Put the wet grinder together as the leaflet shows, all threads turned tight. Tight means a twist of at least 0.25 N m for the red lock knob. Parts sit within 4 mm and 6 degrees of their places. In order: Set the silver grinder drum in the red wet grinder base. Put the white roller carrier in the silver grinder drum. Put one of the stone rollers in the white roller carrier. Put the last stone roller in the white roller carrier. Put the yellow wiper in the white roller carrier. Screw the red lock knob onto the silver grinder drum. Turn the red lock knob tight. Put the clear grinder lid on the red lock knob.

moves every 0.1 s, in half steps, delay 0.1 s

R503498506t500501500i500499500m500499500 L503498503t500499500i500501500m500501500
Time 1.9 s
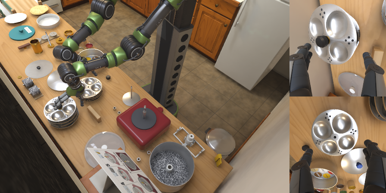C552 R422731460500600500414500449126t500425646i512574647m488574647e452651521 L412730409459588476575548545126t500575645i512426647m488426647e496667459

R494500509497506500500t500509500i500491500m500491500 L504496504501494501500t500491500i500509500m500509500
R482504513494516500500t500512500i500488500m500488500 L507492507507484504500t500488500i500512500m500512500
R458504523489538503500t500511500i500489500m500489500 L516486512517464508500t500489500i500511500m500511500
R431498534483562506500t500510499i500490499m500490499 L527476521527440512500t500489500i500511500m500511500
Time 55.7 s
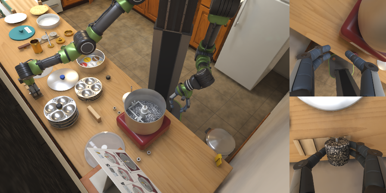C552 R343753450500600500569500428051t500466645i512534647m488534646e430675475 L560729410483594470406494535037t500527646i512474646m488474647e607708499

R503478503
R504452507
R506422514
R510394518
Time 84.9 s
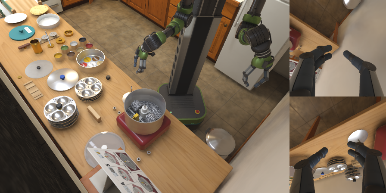C552 R504729485474594477539489409050t500466645i512532646m488533647e575677552 L645678415491594466598501478028t500523646i512477647m488478646e661667507

B490521500
L494498503
hold
hold
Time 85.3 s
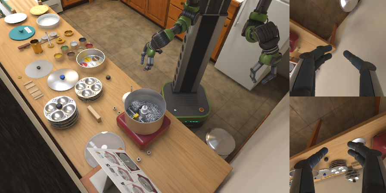C552 R514729491474594477539489409050t500466645i512532646m488533647e584677557 L655678421491594466598502478028t500523646i512477647m488478646e670667512

hold
hold
hold
hold
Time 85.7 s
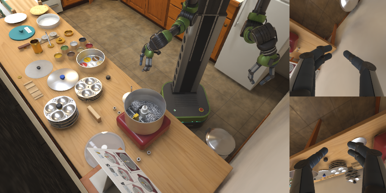C552 R511730490474594478539489409050t500466645i512532646m488533647e584677557 L652679419492594467598501478028t500523646i512477647m488478646e669667512

hold
hold
hold
R504502487501496499500
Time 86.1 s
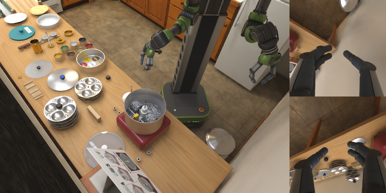C552 R512729491474594478539489409050t500466645i512532646m488533647e584677557 L653678420491594466598501478028t500523646i512477647m488478646e670668512

R512500470504490499500
R525500437510480496500
R535502403515470496500
R548504373520464494500
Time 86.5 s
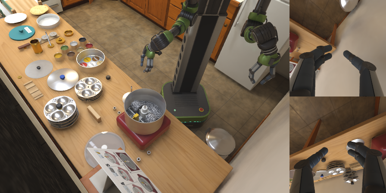C552 R513730486476595478543490410050t500466645i512532646m488533647e582678555 L653678420491594466598501478028t500523646i512477647m488478646e670667512

R556504351521458493500
R563502341521456490500
R567500336522456488500
R571500338521456487500
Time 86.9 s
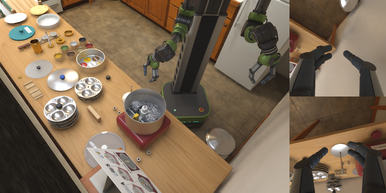C552 R521731465483597485561498420050t500466645i512532646m488533647e573678539 L653678420491594466598501478028t500523646i512477647m488478646e670667512

R573504342520456486500
R570512353518456484500
R565520370517458486500
R549528403513466487500
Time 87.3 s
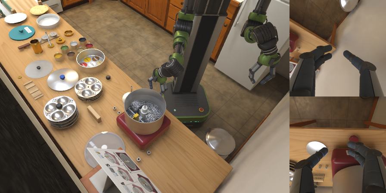C552 R532732439493600494578502437050t500466645i512532646m488533647e569673516 L653678420491594466598501478028t500523646i512477647m488478646e670668512

R533528437508476489500
R519522469504486493500
hold
hold
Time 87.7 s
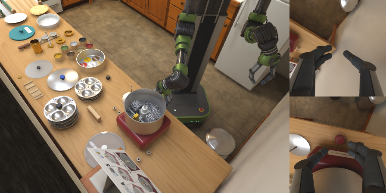C552 R539737426500600500587500450050t500466645i512532646m488533647e569667502 L653679419491594466598501478028t500523646i512477647m488478646e670668513

hold
R501498501
hold
R501500501
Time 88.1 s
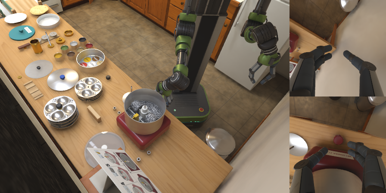C552 R539738426500600500587500451050t500466645i512532646m488533647e569667501 L653678420491594466598501478028t500523646i512477647m488478646e670668513

R500514503
R500532503
R500556503499500501500
R500574503
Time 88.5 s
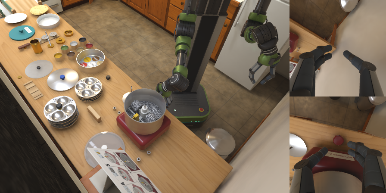C552 R539741426500600500587500451050t500466645i512532646m488533647e568666501 L653678420491594466598501478028t500523646i512477647m488478646e670668513

R500582503
R501578501
R501562504
R503544503
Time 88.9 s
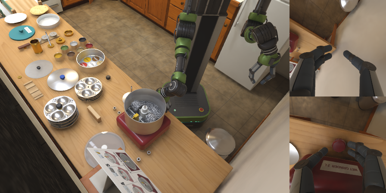C552 R539753426500600500587500451050t500466645i512532646m488533647e568664497 L653678420491594466598501478028t500523646i512477647m488478646e670668513

R501526504
hold
R501502504
hold
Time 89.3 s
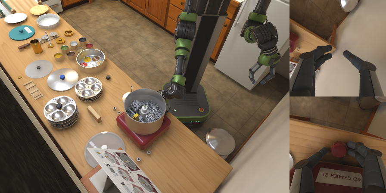C552 R539758426500600500587500451050t500466645i512532646m488533647e567661493 L653678420491594466598501478028t500523646i512477647m488478646e670668513

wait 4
R501496504
hold
hold
hold
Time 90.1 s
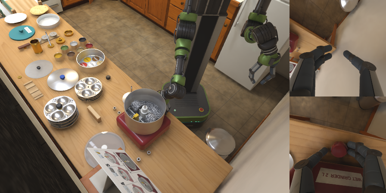C552 R539758426500600500587500451050t500466645i512532646m488533647e567661493 L653678420491594466598501478028t500523646i512477647m488478646e670668513

Rt500504500i500496500m500495500
Rt500505500
Rt500505500i500495500m500494500
Rt500505500i500495500m500494500
Rt500505500i500496500m500494500
